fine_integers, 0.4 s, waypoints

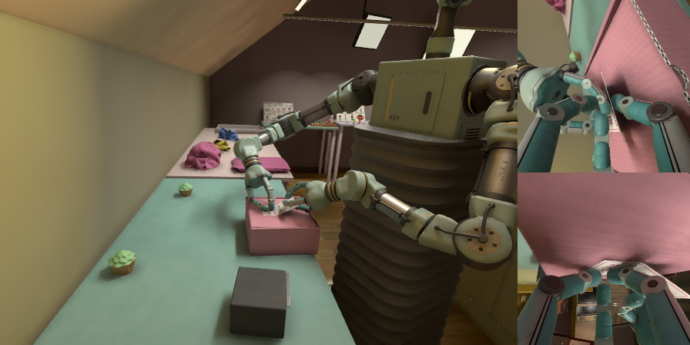R 454 -180 106, -2 75 -66, -87 31 38, 10, tips 0 -12 146, 12 6 146, -12 7 147. L 391 -155 125, 36 -81 -46, -63 15 -76, 17, tips 0 18 147, 13 -9 147, -13 -10 146. Base. Camera 867 525 480, -44 -84 -30, -89 45 4
45417,-17998,10613,-12935,21933,10099,953,0,-1176,14555,1165,619,14620,-1157,663,14691,39061,-15456,12488,12157,-23291,15959,1735,0,1773,14715,1309,-862,14672,-1294,-1044,14604,0,0,0

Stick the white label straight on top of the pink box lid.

45461,-18079,9693,-12962,22029,9993,3176,0,-3355,15227,2344,798,15009,-1186,682,14705,39005,-15507,12535,12137,-23258,15952,2993,0,2644,14494,1876,-1143,14662,-1764,-1135,14610,-7,16,1
